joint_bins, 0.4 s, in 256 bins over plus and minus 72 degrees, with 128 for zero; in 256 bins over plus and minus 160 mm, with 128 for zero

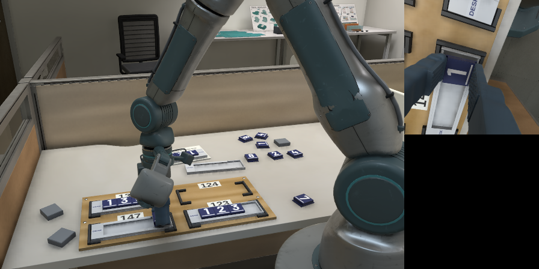R joints -37 25 123 7 36 -49, 359 266 37, -10 1 -99, -98 17 10, 34. Torso joints 60. Base. Camera -323 473 532, 84 -38 -38, -41 -91 0

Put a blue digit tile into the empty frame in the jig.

128 129 128 128 127 128 140 128 128 128 128
